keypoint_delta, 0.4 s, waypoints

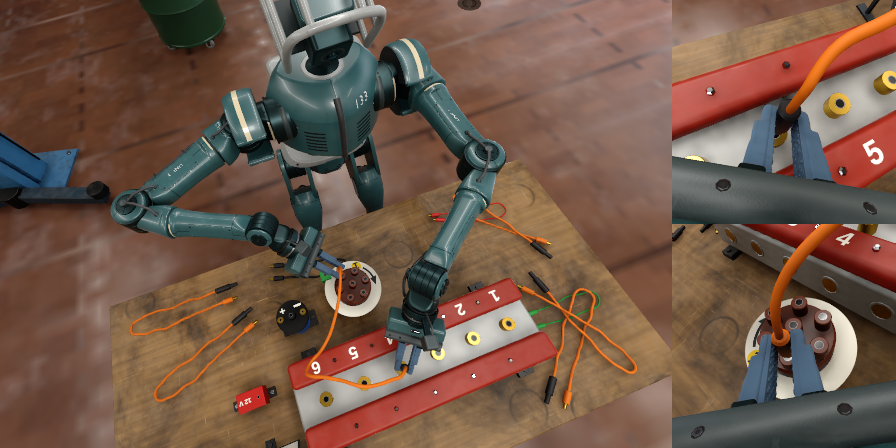R -48 743 229, 75 59 -28, -35 -1 -94, 14. L 95 740 16, -18 70 -69, -97 0 26, 15. Base. Camera 1711, -6 90 43, 100 7 0

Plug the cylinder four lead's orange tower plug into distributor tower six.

R503507500495501490505502515 L502509500515500497486501505 B500500500
